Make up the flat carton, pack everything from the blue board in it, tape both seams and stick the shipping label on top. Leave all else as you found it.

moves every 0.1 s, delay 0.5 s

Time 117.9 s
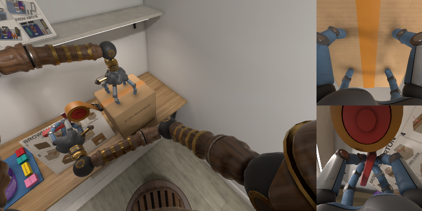C552 R374644334433501574464587466022t500480675i518510674m499521676r480493675e517640323 L442644395500600500400500506156t500588679i588500679m501412678r412500679e373549320

Rt501522486 Li501501500
hold
R502499501 Lr499499499
R502505501
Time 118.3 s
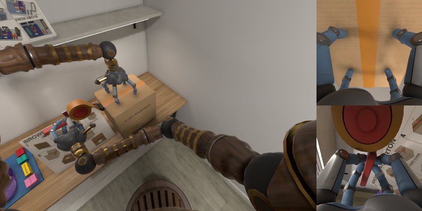C552 R376643336432501573463586464021t500480675i517510674m499521676r480492675e520640324 L442644395500600500400500506156t500588679i587500679m501412678r412500679e373549320

R502511500
R502513499
R502510500501500500500t501521485i482471487m489470478
R504497501498500504500e502500500
R506482503493500508500e505500502
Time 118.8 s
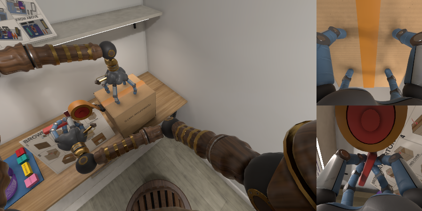C552 R377643336432501573463586464021t500480675i517511674m498521676r480491675e520640325 L442644395500600500400500506156t500588679i587500679m501412678r412500679e373549320

R508469506489500512500e508501502
R511464509486500515500e511503502 Lr499500501
R515463511485500517500e513505501 Li501500500
R517464513485500518500e515507500
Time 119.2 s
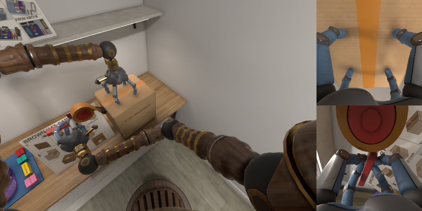C552 R377648336432501573462585464021t500480675i517511674m498521676r480491675e521642323 L442644395500600500400500506156t500588679i588500679m501412678r412500678e374549320

R519466516485500518500e517507499
R522469518485500517500e519508498
R522473518487500515500e518508497
R520479516489500513500i483472488m490469478e516508497 Lr498499500
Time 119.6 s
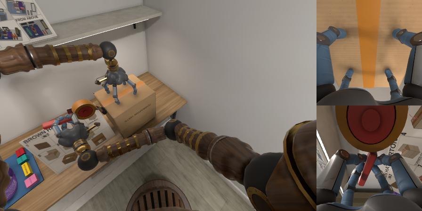C552 R380638339432501573447569451021t500481675i517511674m498521676r480491675e525644323 L442644395500600500400500506156t500588679i588500679m501412678r412500678e374549320

R516486513492500510500e513506498
R512492510495501507500e510504498
R510497507498501504500e508503499
R508499505499500502500e508502499
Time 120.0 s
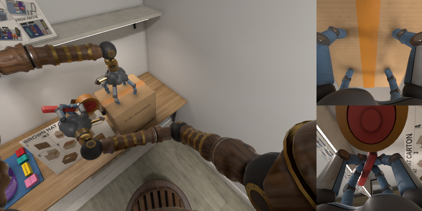C552 R388623346432500573432538437021t500480675i517511674m498521676r480491675e533648322 L442644395500600500400500506156t500588679i588500679m501412678r413500679e373549320

R506500503e506501500
R504501502e504500500
R501501499e499500501
R497500495e494498501
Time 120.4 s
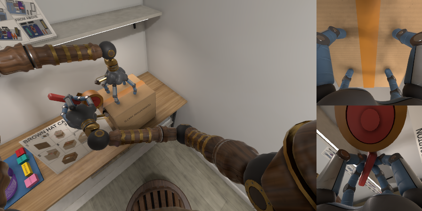C552 R394617352432500573428516433021t500480675i517511674m499521676r480492675e539651320 L442644395500600500400500506156t500588679i588500679m501412678r412500679e373549320

R489498488e485495501
R482494482501500500500e477493501
R481485480500500501500e473490503
R485475483499500502500e474487505
